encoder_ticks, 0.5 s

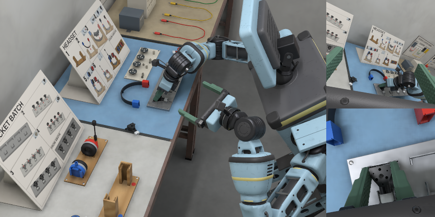R joints 90 53 -51 116 -128 98 68, 557 -309 31, 40 -13 -91, -34 -94 -1, 30. L joints 98 48 -17 135 -107 63 49, 479 149 393, 67 -74 -7, -67 -64 36, 110. Torso joints 264. Base. Camera 684 1286 1350, -7 -75 -66, -100 7 3
3076,2652,1468,3372,587,3165,2827,30,3163,2594,1860,3581,826,2762,2609,110,264,0,0,2048

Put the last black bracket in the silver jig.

3094,2645,1477,3369,605,3185,2827,45,3162,2594,1861,3581,827,2762,2608,110,264,0,0,2048
